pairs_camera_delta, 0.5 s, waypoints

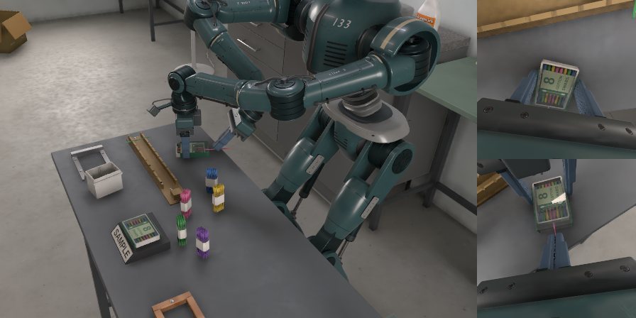R -58 -39 1331, -66 66 35, -12 -56 82, 0. L -150 -34 1323, -3 82 57, -11 -57 82, 60. Base. Camera 734, 3 -83 -56

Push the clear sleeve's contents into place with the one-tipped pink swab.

R: position x=-6 y=+0 z=+0 rotation rx=+0.0 ry=+0.0 rz=+0.1 grip=-1 | L: position x=+0 y=+1 z=+1 grip=-1 | base forward=+0 left=+0 turn_left=+0.0
